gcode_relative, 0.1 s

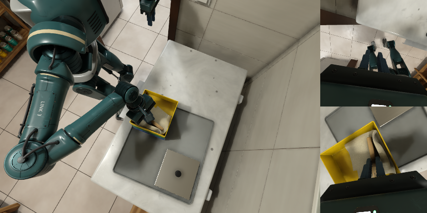R 302 -407 125, 30 -27 -91, -68 -73 -1, 13. L 347 56 208, 0 -1 -100, -46 -89 1, 22. Base. Camera 320 -553 779, 4 30 -95, 100 -10 2

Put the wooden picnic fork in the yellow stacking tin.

T1 G91 G1 X0.0 Y-0.1 Z-1.0 A0.0 B0.0 C0.0 S24.8
